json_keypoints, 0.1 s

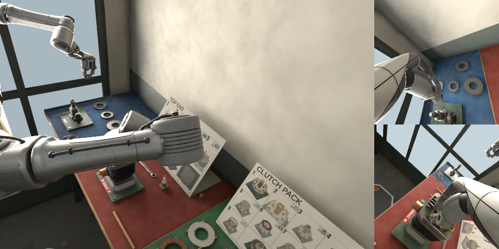R 430 -24 1048, 0 -1 -100, -18 98 -1, 4, tips 16 36 134, 17 64 135, 7 49 68, -11 47 60. L 503 439 1169, 0 0 -100, -87 -50 0, 0, tips 19 -44 122, 19 -58 123, 7 -47 74, -11 -45 65. Base. Camera 155 -748 1757, 53 62 -58, 80 -59 11
{"right": {"points": [430.0, -22.5, 1167.5, 432.0, -35.3, 1047.6, 427.7, -12.1, 1047.4], "thumb": [16.2, 36.3, 134.5], "index": [17.3, 63.6, 134.6], "middle": [7.3, 48.7, 67.6], "ring": [-10.9, 46.8, 60.3]}, "left": {"points": [503.0, 439.5, 1289.2, 494.7, 434.1, 1169.2, 512.0, 444.2, 1169.3], "thumb": [18.7, -44.5, 121.7], "index": [19.4, -57.5, 123.5], "middle": [6.7, -47.2, 73.7], "ring": [-10.6, -44.5, 65.2]}, "base": [0.0, 0.0, 0.000]}

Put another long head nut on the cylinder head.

{"right": {"points": [429.7, -23.5, 1166.8, 436.6, -33.5, 1046.8, 423.3, -13.9, 1046.8], "thumb": [16.2, 36.3, 133.5], "index": [17.5, 63.7, 135.0], "middle": [7.2, 48.7, 67.6], "ring": [-10.9, 46.3, 60.1]}, "left": {"points": [503.4, 438.9, 1289.3, 495.1, 433.7, 1169.3, 512.4, 443.7, 1169.3], "thumb": [19.2, -46.2, 121.2], "index": [19.9, -54.7, 122.8], "middle": [6.6, -47.3, 73.7], "ring": [-10.5, -44.7, 65.9]}}
